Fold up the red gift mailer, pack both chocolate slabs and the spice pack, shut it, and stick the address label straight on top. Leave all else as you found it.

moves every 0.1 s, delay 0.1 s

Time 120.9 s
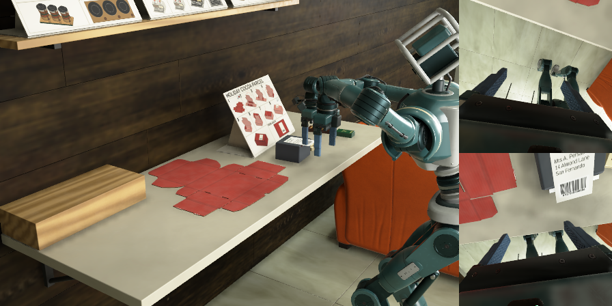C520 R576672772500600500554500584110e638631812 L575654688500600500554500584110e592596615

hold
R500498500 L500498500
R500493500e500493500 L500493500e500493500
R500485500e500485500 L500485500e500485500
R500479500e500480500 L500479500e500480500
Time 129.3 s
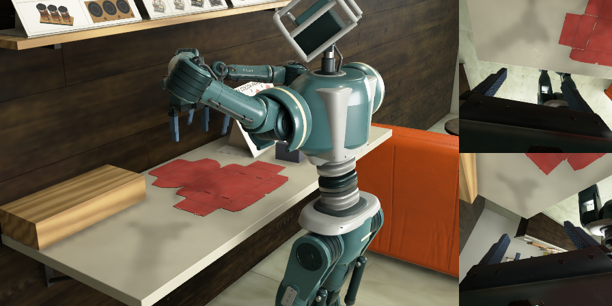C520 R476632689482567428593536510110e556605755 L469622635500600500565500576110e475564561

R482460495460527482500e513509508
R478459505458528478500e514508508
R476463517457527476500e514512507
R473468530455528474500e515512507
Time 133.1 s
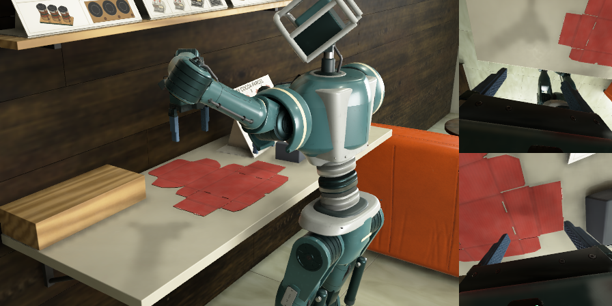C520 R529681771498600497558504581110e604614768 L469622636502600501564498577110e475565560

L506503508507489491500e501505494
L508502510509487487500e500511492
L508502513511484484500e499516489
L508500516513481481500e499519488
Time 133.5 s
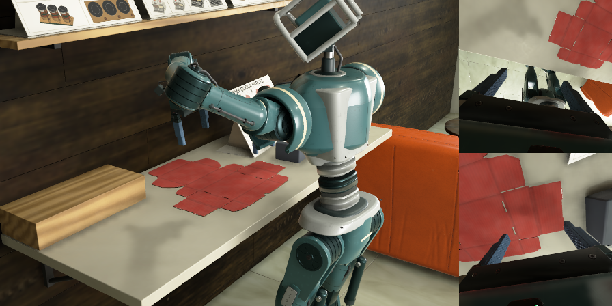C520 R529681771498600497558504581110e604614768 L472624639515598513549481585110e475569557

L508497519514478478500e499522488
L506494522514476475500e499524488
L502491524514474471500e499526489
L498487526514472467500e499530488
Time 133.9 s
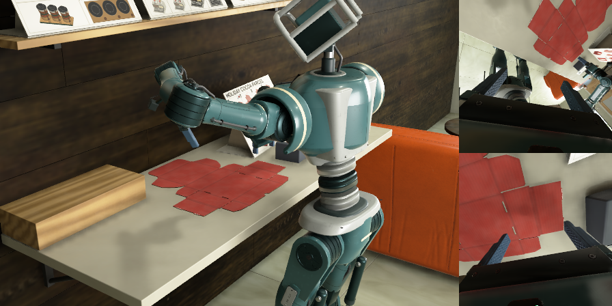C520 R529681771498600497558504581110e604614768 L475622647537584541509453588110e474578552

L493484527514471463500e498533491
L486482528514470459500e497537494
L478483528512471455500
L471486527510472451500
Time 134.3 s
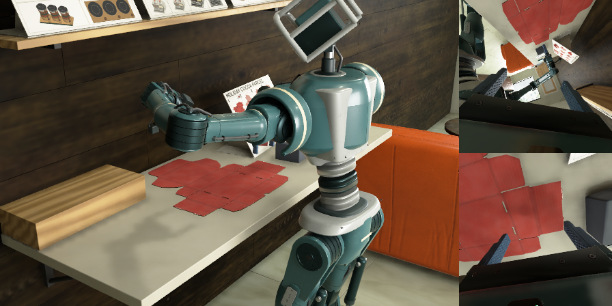C520 R529681771498600497558504581110e604614768 L472616659548546575444451567110e473592548

L464492526509473446500e495542503
L459500525507475443500e494543509
L458511526505478441500e493542514
L458526529502481437500e493542517
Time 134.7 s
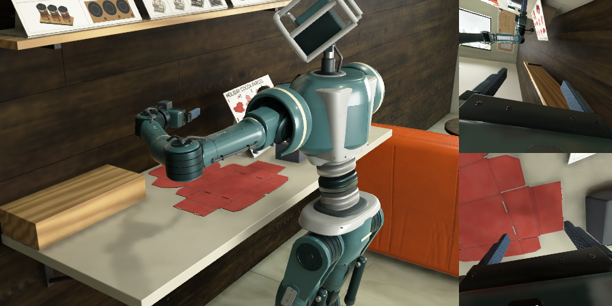C520 R529681771498600497558503581110e604614768 L457612670531501595405510531110e471610550

L464540532499484435500e492540523
L475554537496487434500e492538527
L489566541493491434500e492536531
L505576545489493433500e491533536
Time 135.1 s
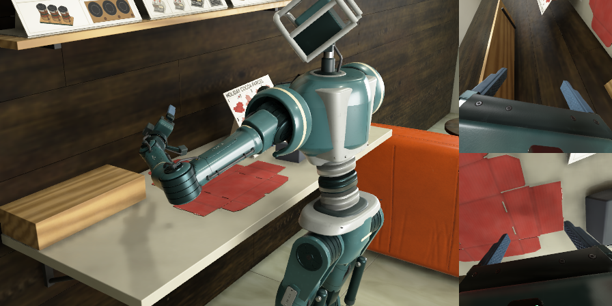C520 R529681771498600497558503581110e604614768 L442629685498488599453588509110e468628560

L519577545484494434500e490526539
L526569541481494436500e489517539
L524551530481492444500e489506535
L520538521481489451500e488498530
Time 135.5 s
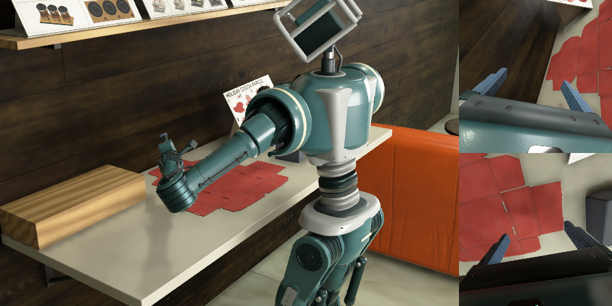C520 R529681771498600497558503581110e604614768 L448661704490518598548587489110e463640576

L516529513481487457500e487492527
L514524508480486461500e488490525
L514520504480485465500e489489524
L515518499479483469500e490488523
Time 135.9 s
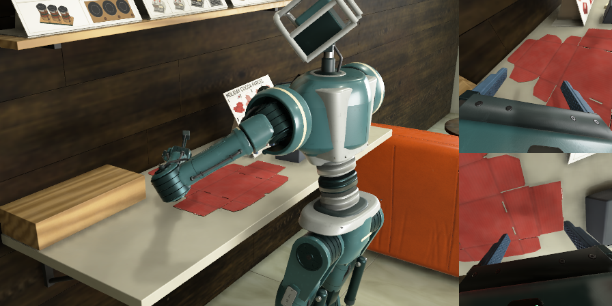C520 R529681771498600497558503581110e604614768 L456675710496551586594531485110e458638589

L515516496479482473500e490486523
L514513493479481476500e491485522
L513511489479481479500e493486520
L511508487479481483500e494485519
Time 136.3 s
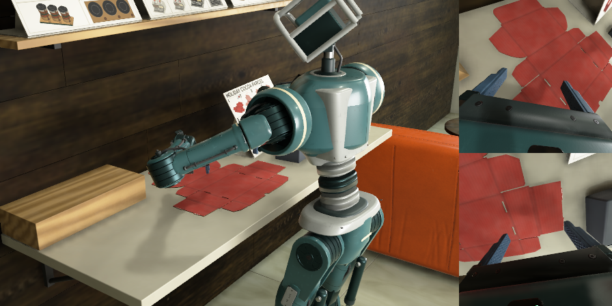C520 R529681771498600497558503581110e604614768 L462682709502576565599488510110e454632599

L509506485479481486500e494484519
L508503484480481489500e495485517
L506501483482482492500e496485515
L504499483484483494500e497485514
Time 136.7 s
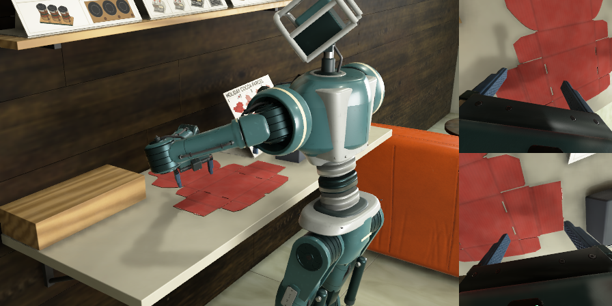C520 R529681771498600497558503581110e604614768 L467685702505592540586476544110e452625607

L503498483484484496500e497485512
L502498485486486497500e498487511
L501497486488488498500e499490510
L501496488490489499500e499491508
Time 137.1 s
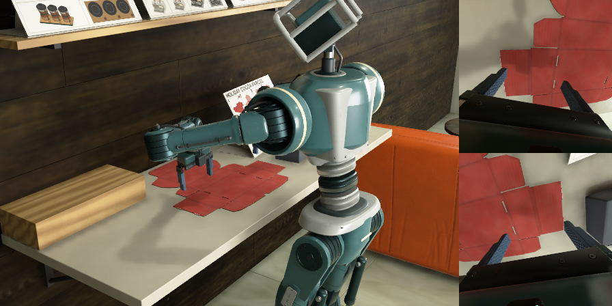C520 R529681771498600497558503581110e604614768 L468684695504598519571484569110e450619612

L500496489491491500500e499491507
L500497492493493501500e500494507
L500497494495495501500e500495505
L500499496497497500500
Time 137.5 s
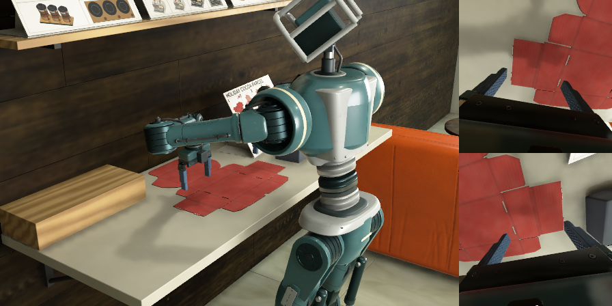C520 R529681771498600497558504581110e604614768 L468683690502600506560494579110e450616615

hold
L500500500
hold
hold
R504515510500500500496 L497522495500500500495
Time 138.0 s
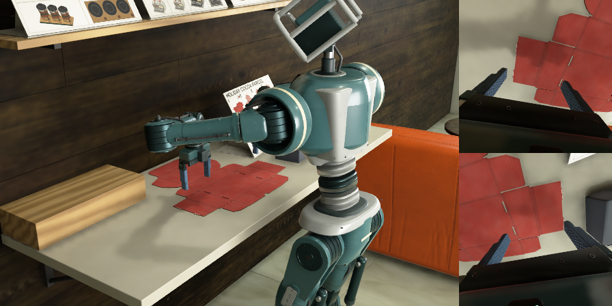C520 R529681771498600497558503581110e604614768 L468682689502600503558496581110e450615615

R507530520500500500494 L494543490499501501494
R507536521 L495546491
R504532517500500500500e495507499 L498535497
R503528510 L500526499
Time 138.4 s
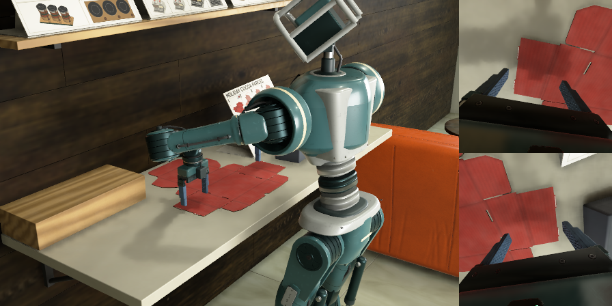C520 R532693778498600497558504581104e604618768 L466698686502600502559497581104e451621614

R501523504 L500518499
R500518500 L500509500
R500513500
R500508500 L500504500501500499500
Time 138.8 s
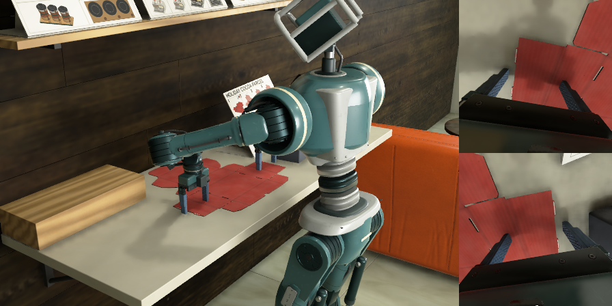C520 R532703780498600497558503581104e602621767 L466704686501600502559498581104e452625615

hold
hold
R499504499499500500491 L501504501501500499491e500499501
R498505497499500500481 L502505503501500499481
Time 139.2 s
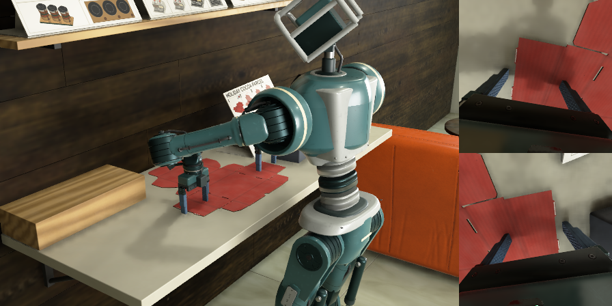C520 R532703780498600498558502581103e602621767 L466704686501600502559498581104e452625615

R497505497 L503505504500500500500
R498506496 L503505504
hold
hold
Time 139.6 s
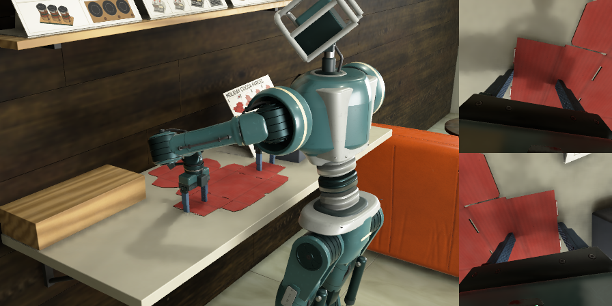C520 R532703779498600498558503581087e601621767 L467704687501600502559498581086e452624616

R495506490 L496505496
R491506482500501500497 L490505490500501500500
R488506476499502500500 L486506486500502500497
R487506474499502499496 L485506484
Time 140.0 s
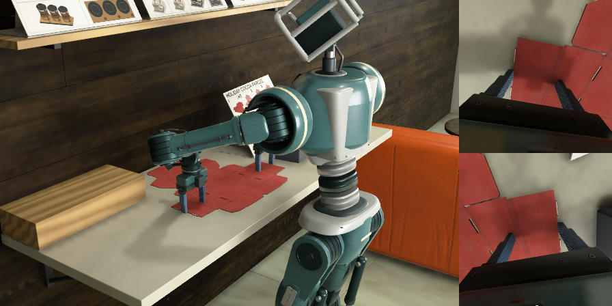C520 R530703776498600499559502580086e601622767 L464703684501600502560497580085e452624614

R487506474 L485506485499502500500
R487507474499501500500 L486506485
R487507474499501500500 L486506485500501500500
R487507473499501499496 L486506484500502500497
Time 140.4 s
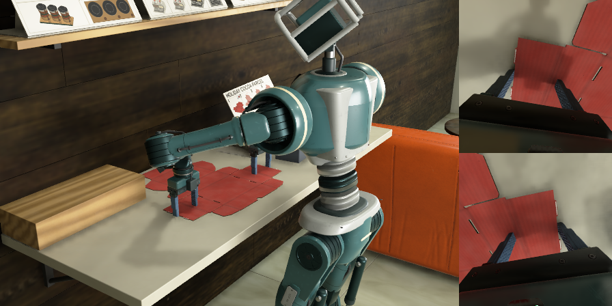C520 R526703769498600499562502579085e598623766 L458704678501600502562498579083e451623607

R487507473499501499500 L486506485
R487507473 L486507485499502500500
R487508473498501500500 L486507485e499495489
R487507474499501500500e486504498 L487507486499501500500e500497491
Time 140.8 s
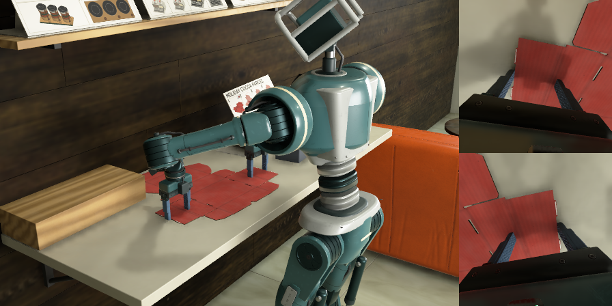C520 R522703761498600499564502577084e594624766 L452704672501600502564497577082e451622601

R491506481501500498500 L492506491497501501500e500499498
R494504487504499496496 L498504496495500504497
R496502491507499493500 L501502500491500507500
R496500492510499490500 L502500501488500509496
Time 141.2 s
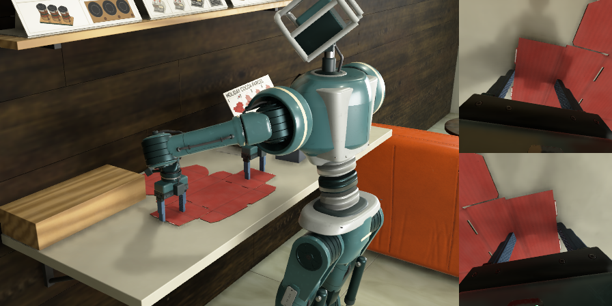C520 R520702757502600504565496576084e590624765 L449703668497600498564503577081e450620599

R496500492511499490500 L503499502487500510500
R496499492510499490500 L503498502487500510500
R495499491510499491506 L504499503488500509500
R495500491509499491500 L504499503489500508496
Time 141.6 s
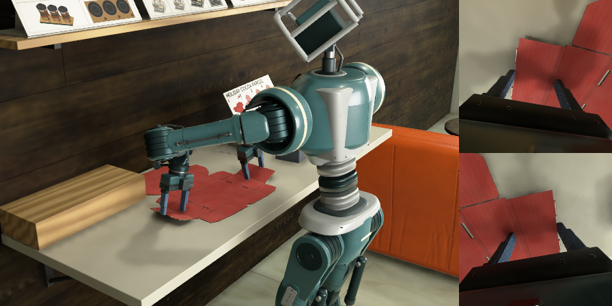C520 R520699756517596521562473573082e580623764 L449700669482596480562527574080e450619609

R495501491508499492506 L505500503490500507500
R495501491507499493500 L505501504491500507500
R495502491506499493506 L505501504492500506496
R495503491506499494500 L505502504492500505500
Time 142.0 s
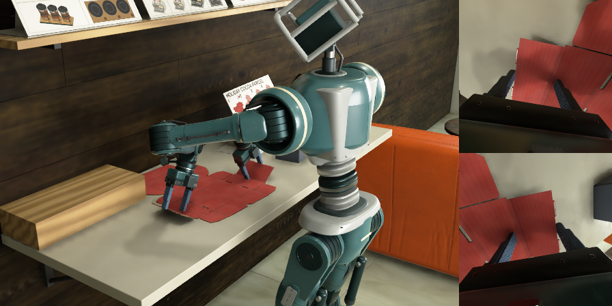C520 R519697755529589535558454568080e570623760 L449698670470589466557545568078e452619620

R495503491505499495506 L505502504492500505496
R495504491504499495500 L505503504493500505500
R495504491504499495506 L505504504494500504496e507503520
R495505491504499495500e483501489 L506504504494500504500e507502518
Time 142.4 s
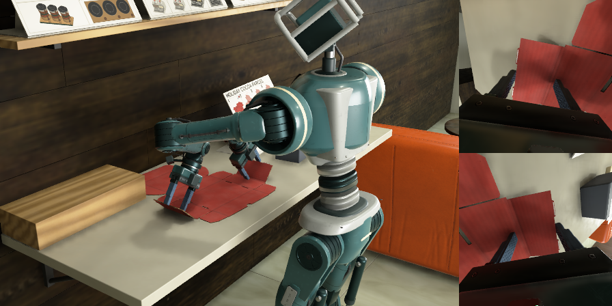C520 R518695754537581545553441561078e562623756 L450696671462581456552558562076e454620628

R495505491504499495506e483499489 L506504504494500504496e508504517
R495505492503499496500e484500489 L506505504495500503500
R496506493500499499506 L505506503498500501496
L504507502500500499500
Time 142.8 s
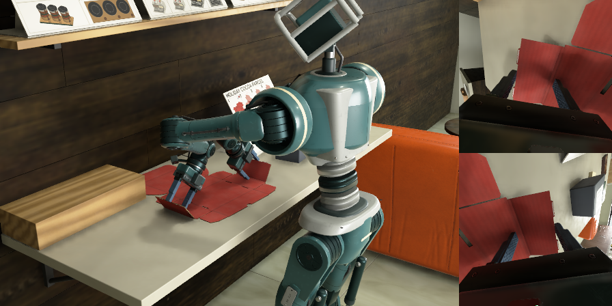C520 R517694753544572553547431555074e555623751 L451695671456573448547568556074e457620635

R497507494497499501506 L504507501501500498496
hold
hold
R499506496494499504512 L502505500503500496513
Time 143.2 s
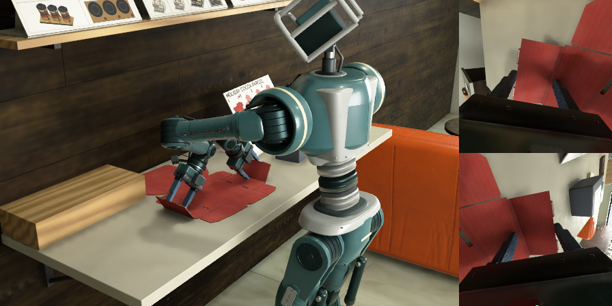C520 R517694753544572554547430555074e554623751 L451695672455573448547568556073e457620636

R501503499491499506524 L500502497506500494525
R502499500489499507500 L499498496509500492500
R502495499487499510518 L499494497511500490521
R504485498483500513500 L497484499515500487500
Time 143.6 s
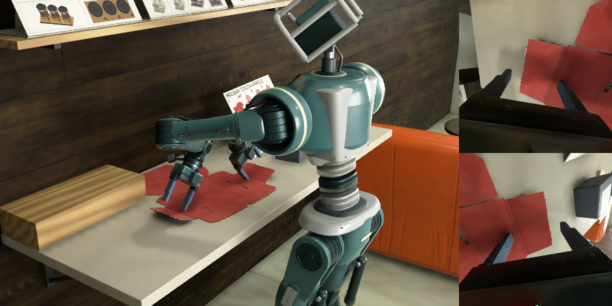C520 R518693754538581546551441562101e560621755 L450694670462581455552559562098e454618630

R507474497481501515500 L493473503518500485503
R508480480482500515500e540488518 L493479519518500485500
R509493463483500513504e530499510 L492493536516500486500
R509502457485500511500e522506505 L492503544514500488500
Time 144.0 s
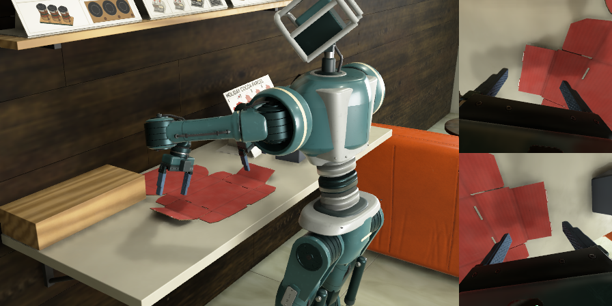C520 R521685748518596523561471574107e576616764 L448686675481596478562529573106e450613616

R509505455486500511500e521508504 L492504545514500489503
R510504454486500511500 L493504545514500489500
R509503458487500510500 L493503541513500490500
R505502475492500506500 L496503525508500494500
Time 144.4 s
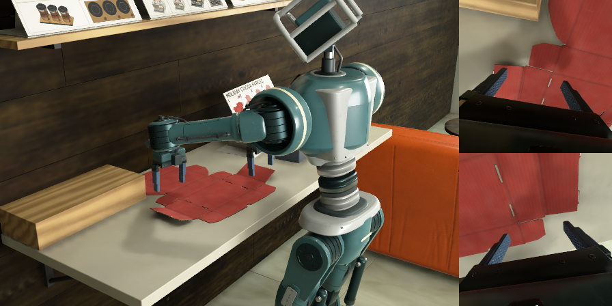C520 R525687728501600502563498577107e586619766 L444687695498600498564503576109e452617622

R502501491 L498501509
hold
hold
hold
hold
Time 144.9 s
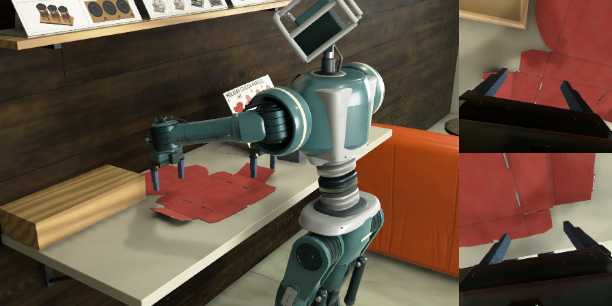C520 R526687724498600497563504577107e589621766 L443688699502600503564497576109e453618625

R499501501
hold
R500501500
hold
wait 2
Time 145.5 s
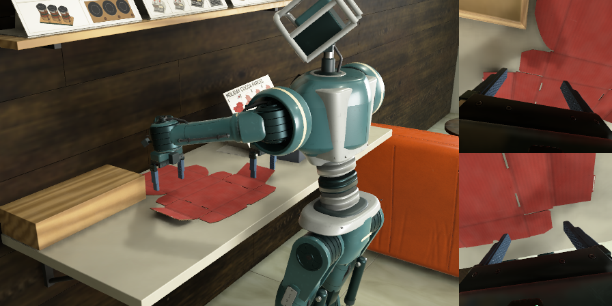C520 R526687724498600497563503577107e589621766 L443688699502600503564497577109e453618625

R500517500500501500500 L500518500e502505504
R499533501 L500533501e505513506
R499534501 L500534501e506516506
R500526500 L500526500e504511505
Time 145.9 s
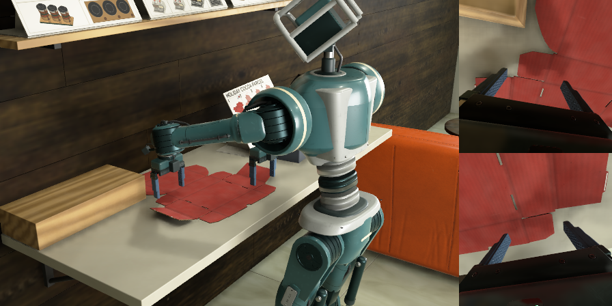C520 R525697724498600497564503577107e588624765 L443697699502600502564497577109e454621626

R500518499 L500519499e503508504
R500513499500500500492 L500514500500500500491
R499507499 L500507502
R498505497500500500484 L502505504500500500483
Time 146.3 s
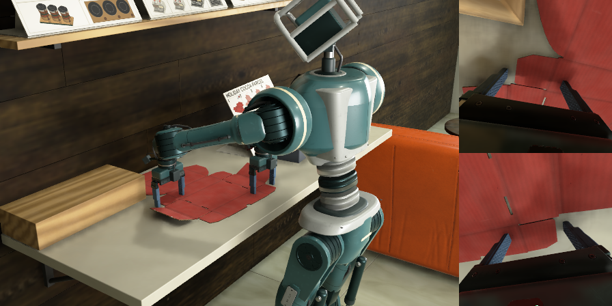C520 R526703724498600498564502577102e588628764 L443704699501600502564498577103e455625628

R497505496 L504505505
R498505498 L503505503
R498505498
L502505503500500500500
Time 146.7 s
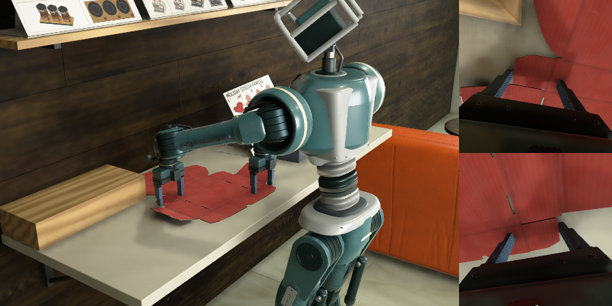C520 R525703723498600498564502577090e586628764 L444704700501600502564498577090e456625629

hold
L502505502
hold
R499505499500500499496 L502505501500500500496
R498504499502500498500 L502504501498500502500
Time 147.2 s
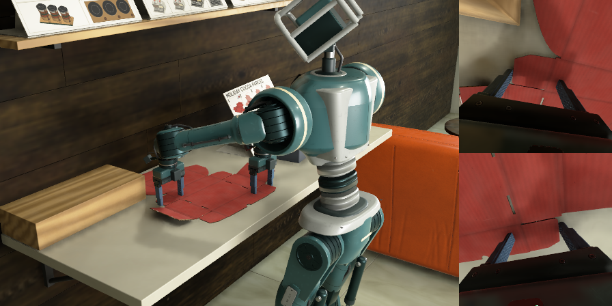C520 R525703723498600498564502577090e586628764 L444704700501600502564498577089e456625629

R498503499505500496500 L502503501495500504500
R498502499508500493500 L502502502492500506500
R498500498510500491500 L503500502489500508496
R498499498511500491496 L503499502488500509500
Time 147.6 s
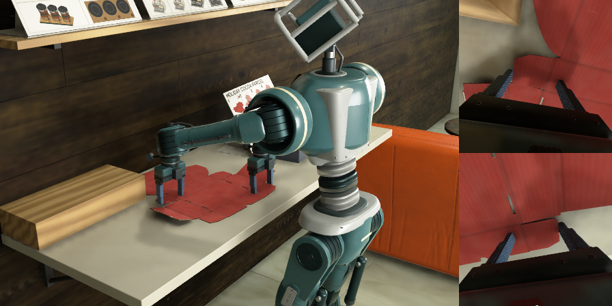C520 R525702723504600504564494577088e582628763 L444703700496600496564506576088e457624632

R497498498512500491500 L504499502488500509500
R497499498511500491500 L504499503489500508496
R497499497510500491496 L505500503490500507500
R497500497509500492500e474499487 L505501503491500507496
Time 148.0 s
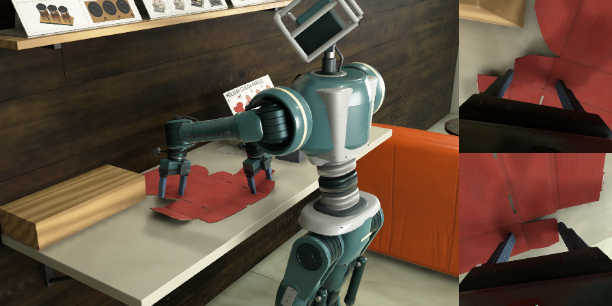C520 R524700723517596520562473574087e570628759 L444700701482596479562527574086e461622642

R497501497508500494496 L505501503492500506500
R496502497507499494500 L505502503492500505496
R496502497507500495496 L505503503493500505500
R497502497506499495500e483499489 L505503503494500504496
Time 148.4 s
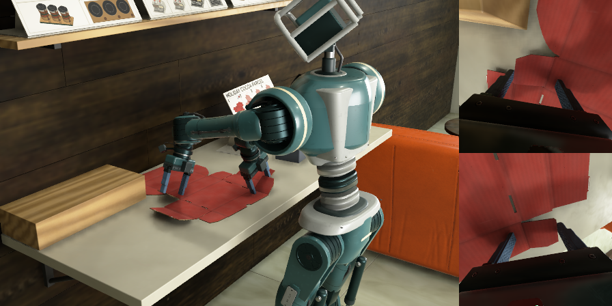C520 R524697722527591532558458569084e561627754 L445698702472590468558543569083e466622650

R497503498505500496496 L505504503494500503500
R497504498503500498500 L505505502496500502496
R498505499501500499496 L504506501499500500500
L504507501500500498496
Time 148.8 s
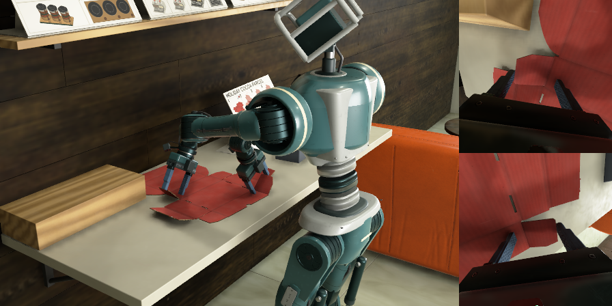C520 R523696721533585540555448565081e555626750 L445697702465585460555553565081e470622655

hold
hold
hold
R499506500498500501514 L504506501501500498516
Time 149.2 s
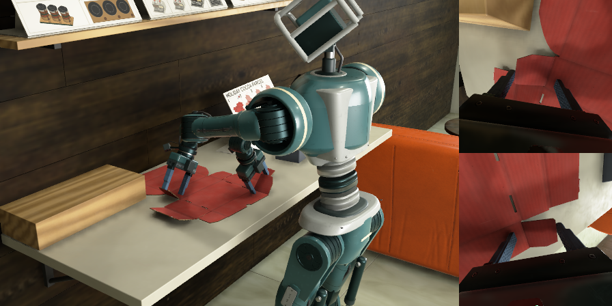C520 R523696721534585540555447565081e554626750 L445697702465585460555553565080e471622655

R500504502497500503500e505497505 L502505499503500497500
R502502503495500505526 L501503498505500494526
R502501504492500507500 L500501497508500492500
R501497506489500509509 L501498496511500489510e478491473
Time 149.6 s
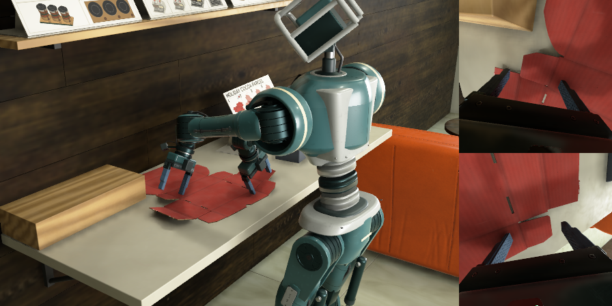C520 R524695722529589535557454568105e557625752 L444696701469588464556547568104e467621652

R497484511485500512500 L503485490515500487500e470485457
R490473515482500514500 L510472485518500485500e468484445
R478481522486500511500 L523479477514500488500e476490447
R466494529492500507500 L533492471508500493500
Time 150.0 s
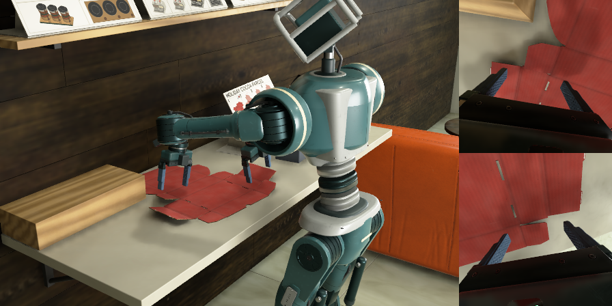C520 R521688728512598514563482576108e573620762 L448689696487598486563519575109e455616634

R461500532494500505500 L538500468505500495500
R461501532495500504500 L539501467505500495500
R462500532495500504500 L539500467505500495500
R461500532495500504500e483499493 L539500466505500495500e497501465
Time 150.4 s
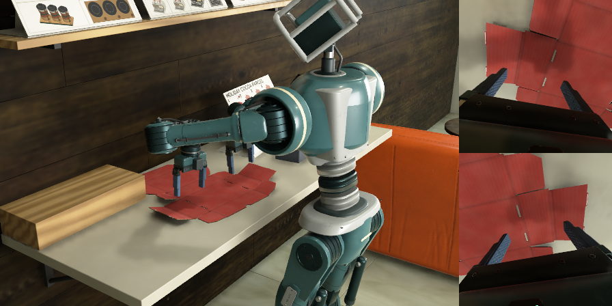C520 R504688742504600504564494577108e573619762 L464688682495600495564507576109e450616615

R461501532495500505500e480499491 L539501466505500495500e499501468
R463501530496500505500 L536501468504500495500e501503470
R478501517 L522500481e501502483
R492500506 Le500500495
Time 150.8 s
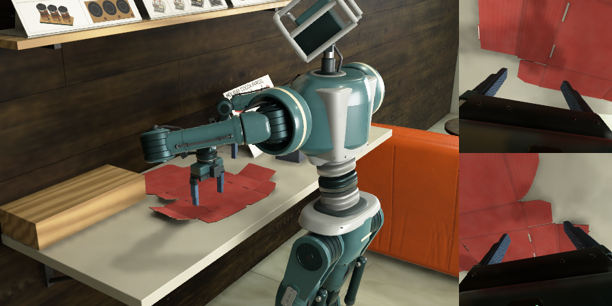C520 R489687755498600497564503577108e565619758 L480688668501600502565497576109e450617601

R499501501500500500500
R500501500 L500501500
hold
hold
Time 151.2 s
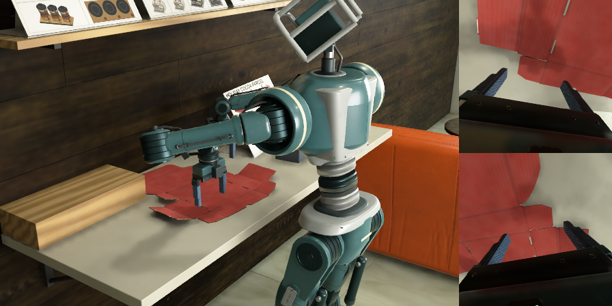C520 R488688756498600497564504577108e563619758 L481688668502600502565497576109e450617600

hold
R503517500500502500500 L498517501500501500500
R506532500500503500500 L497533502500502500500
R505534500 L498534501500502500500
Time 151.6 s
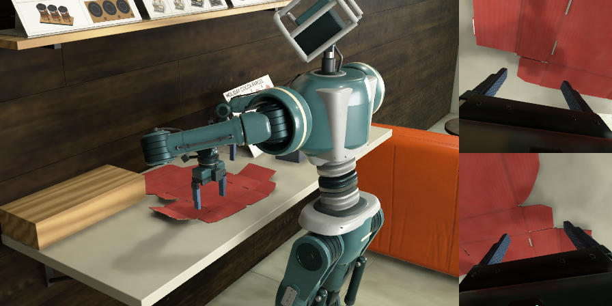C520 R489693756498600497565503576108e563621757 L480693668502600502565497576109e450618600

R501526500 L499526500
R500519499 L500519500
R500514499500500500491 L500513500500500500490
R499507499 L500507501
